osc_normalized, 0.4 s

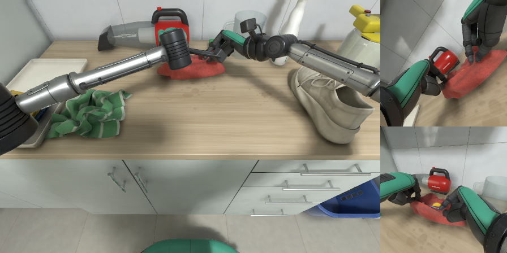R 657 -55 966, 11 69 -72, 95 14 28, 0, tips 5 45 121, 18 51 125, 7 45 63, -10 43 56, -22 42 51. L 653 47 968, 43 19 -88, -90 4 -44, 0, tips 5 -45 121, 18 -50 124, 7 -45 63, -10 -43 56, -22 -41 51. Base. Head 0 46. Camera 130 0 1294, 61 0 -80, 0 -100 0

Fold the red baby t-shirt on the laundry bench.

[-0.180, -0.002, -0.155, 0.006, -0.026, -0.007, 1.00, 0.000, 0.000, 0.000, 0.000, 0.000, 0.000, 0.000, 0.000, 0.000, 0.000, 0.000, 0.000, 0.000, 0.000, 0.000, -0.175, 0.001, -0.152, -0.005, -0.031, -0.003, 1.00, 0.000, 0.000, 0.000, 0.000, 0.000, 0.000, 0.000, 0.000, 0.000, 0.000, 0.000, 0.000, 0.000, 0.000, 0.000, 0.000, 0.000, 0.000, 0.000, 0.000]
